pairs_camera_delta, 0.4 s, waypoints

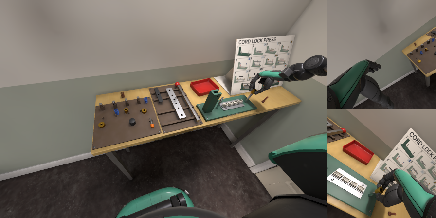R 467 -96 606, -5 63 77, -28 -75 60, 12, tips 15 32 124, 24 59 126, 6 59 125, -10 42 57, -22 41 52. L -425 -6 123, -4 64 77, 31 74 -60, 96, tips 15 12 123, 21 -106 124, 4 -106 125, -13 -107 122, -28 -104 102. Base. Head -18 42. Camera 481, 5 -64 -77

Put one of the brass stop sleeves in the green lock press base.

R: position x=+0 y=+3 z=+4 grip=-12 thumb thumb_x=+0 thumb_y=+7 thumb_z=-2 index index_x=-1 index_y=-4 index_z=-1 middle middle_x=+1 middle_y=-3 middle_z=-1 ring ring_x=+0 ring_y=-1 ring_z=+1 little little_x=+1 little_y=-1 little_z=+1 | L: position x=+0 y=+0 z=+0 | base forward=+0 left=+0 turn_left=+0.0
